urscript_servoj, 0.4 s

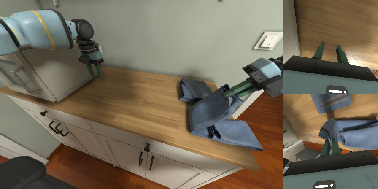R joints 132 49 -81 86 -59 84 -137, 564 -204 1028, 1 56 -83, -2 -83 -56, 9. L joints -23 138 50 66 119 -89 14, 607 405 999, -1 1 -100, -1 -100 -1, 39. Torso joints 332. Base. Camera 220 24 1244, 75 22 -63, 29 -96 0
servoj([2.3053, 0.8485, -1.4202, 1.5048, -1.0248, 1.4607, -2.3954]) # right
rq_move(235) # right
servoj([-0.3965, 2.4150, 0.8812, 1.1453, 2.0736, -1.5498, 0.2415]) # left
rq_move(165) # left
set_torso([0.332])
set_base([0.000, 0.000, 0.0000])

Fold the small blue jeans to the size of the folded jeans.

servoj([2.1954, 0.9608, -1.3686, 1.5107, -0.9482, 1.4013, -2.5333]) # right
rq_move(237) # right
